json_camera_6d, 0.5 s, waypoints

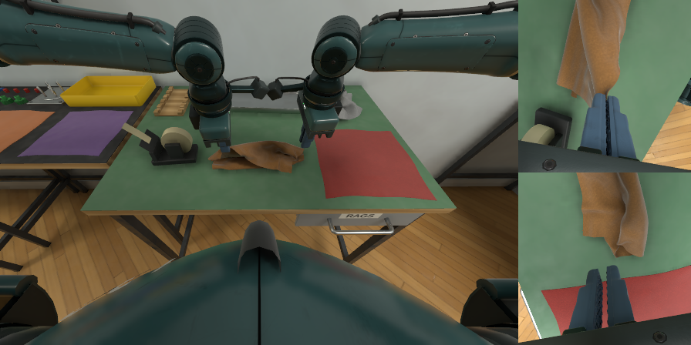R 112 -78 450, 0 49 87, -10 -87 49, 7. L -79 -62 429, 0 46 89, 10 88 -46, 1. Base. Head 0 50. Camera 1228, 0 -64 -77
{"right": {"position": [0.112, -0.078, 0.450], "rotation": [-0.995, 0.092, -0.048, -0.104, -0.867, 0.488], "gripper": 0.007}, "left": {"position": [-0.079, -0.062, 0.429], "rotation": [0.995, -0.084, 0.048, 0.097, 0.883, -0.458], "gripper": 0.001}, "base": [0.000, 0.000, 0.000], "head": [0.001, 0.872]}

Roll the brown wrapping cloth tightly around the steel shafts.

{"right": {"position": [0.105, -0.064, 0.458], "rotation": [-0.995, 0.090, -0.054, -0.104, -0.838, 0.536], "gripper": 0.018}, "left": {"position": [-0.081, -0.028, 0.434], "rotation": [0.995, -0.088, 0.040, 0.097, 0.923, -0.373], "gripper": 0.000}, "base": [0.000, 0.000, 0.000], "head": [0.003, 0.872]}
